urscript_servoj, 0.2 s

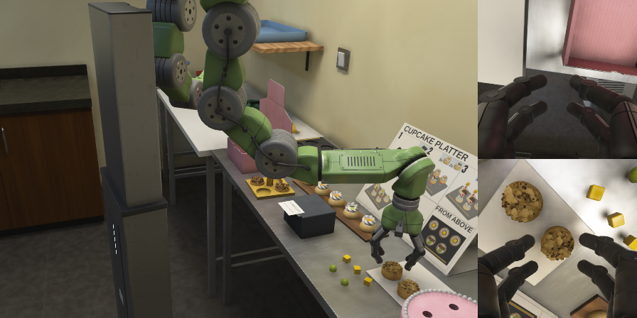R joints 34 -7 43 59 39 -117 -125, 424 -430 60, -1 0 -100, -65 76 1, 50, tips 18 -33 146, 18 33 147, -18 33 146, -18 -33 147. L joints 44 -20 61 67 52 -137 98, 356 461 145, 0 0 -100, 0 -100 0, 24, tips 18 20 147, 18 -20 147, -18 -20 147, -18 20 146. Torso joints 837. Base. Camera -341 -1073 724, 41 82 -40, 90 -45 2
servoj([0.5955, -0.1209, 0.7514, 1.0284, 0.6855, -2.0452, -2.1873]) # right
rq_move(153) # right
set_thumb([0.018, -0.033, 0.146]) # right
set_index([0.018, 0.033, 0.147]) # right
set_middle([-0.018, 0.033, 0.146]) # right
set_ring([-0.018, -0.033, 0.147]) # right
servoj([0.7646, -0.3510, 1.0563, 1.1677, 0.9048, -2.3919, 1.7107]) # left
rq_move(206) # left
set_thumb([0.018, 0.020, 0.147]) # left
set_index([0.018, -0.020, 0.147]) # left
set_middle([-0.018, -0.020, 0.147]) # left
set_ring([-0.018, 0.020, 0.146]) # left
set_torso([0.837])
set_base([0.000, 0.000, 0.0000])

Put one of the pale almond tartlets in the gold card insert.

servoj([0.5969, -0.0944, 0.6879, 1.0084, 0.6371, -1.9541, -2.2369]) # right
rq_move(152) # right
set_index([0.018, 0.033, 0.146]) # right
set_ring([-0.018, -0.033, 0.146]) # right
set_ring([-0.018, 0.020, 0.147]) # left
